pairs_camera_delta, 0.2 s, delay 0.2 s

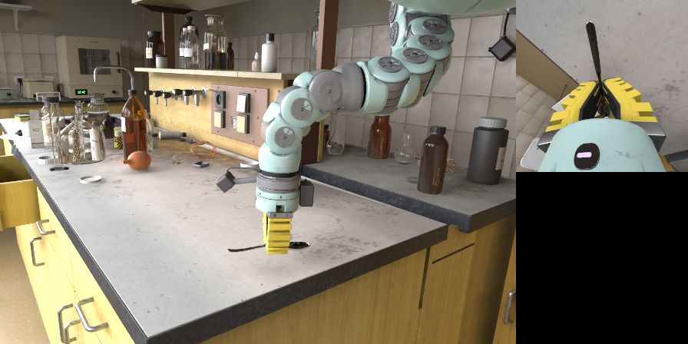R 29 119 665, -3 97 25, -10 -26 96, 2. Camera 332, 3 -97 -25

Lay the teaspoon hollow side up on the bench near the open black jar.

position x=-23 y=-28 z=+78 rotation rx=-0.2 ry=+3.8 rz=+1.0 grip=-2
